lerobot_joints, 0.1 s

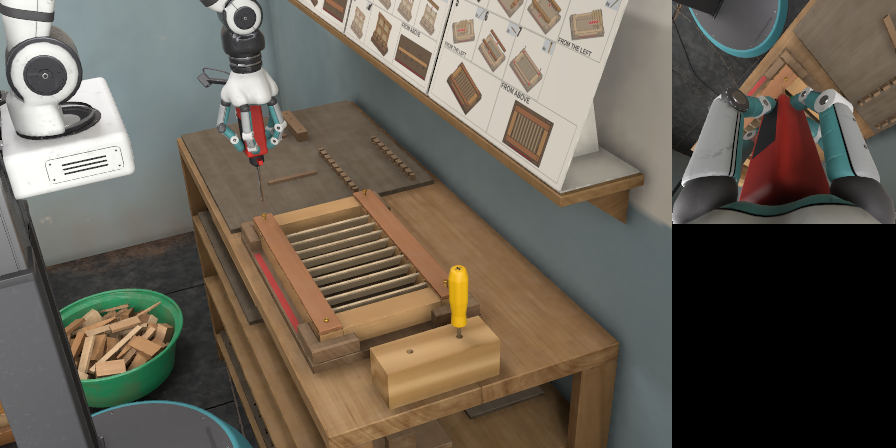R joints 1 8 138 0 34 9, 402 -4 237, -1 0 -100, 98 -18 -1, 39, tips 0 -29 145, 27 -12 146, 21 19 145, -7 25 144, -24 -3 144. Torso joints 752. Base. Camera 82 -1422 882, 27 82 -50, 93 -35 -8
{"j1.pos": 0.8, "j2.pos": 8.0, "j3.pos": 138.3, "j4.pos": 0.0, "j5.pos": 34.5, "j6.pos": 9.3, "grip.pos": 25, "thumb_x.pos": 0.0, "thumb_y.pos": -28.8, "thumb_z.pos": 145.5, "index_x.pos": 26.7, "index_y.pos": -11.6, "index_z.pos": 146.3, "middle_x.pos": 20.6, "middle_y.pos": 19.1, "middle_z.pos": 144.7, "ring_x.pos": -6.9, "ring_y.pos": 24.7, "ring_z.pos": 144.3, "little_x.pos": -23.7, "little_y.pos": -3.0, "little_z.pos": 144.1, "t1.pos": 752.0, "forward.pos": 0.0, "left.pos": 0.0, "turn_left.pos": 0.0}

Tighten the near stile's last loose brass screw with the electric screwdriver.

{"j1.pos": 0.0, "j2.pos": 9.6, "j3.pos": 138.5, "j4.pos": 1.4, "j5.pos": 32.4, "j6.pos": 9.4, "grip.pos": 15, "thumb_x.pos": 0.0, "thumb_y.pos": 0.2, "thumb_z.pos": 128.5, "index_x.pos": -14.3, "index_y.pos": -0.1, "index_z.pos": 117.3, "middle_x.pos": -1.8, "middle_y.pos": -9.2, "middle_z.pos": 120.7, "ring_x.pos": 9.5, "ring_y.pos": -6.9, "ring_z.pos": 119.7, "little_x.pos": 9.2, "little_y.pos": 7.4, "little_z.pos": 119.4, "t1.pos": 752.1, "forward.pos": 0.0, "left.pos": 0.2, "turn_left.pos": 0.0}
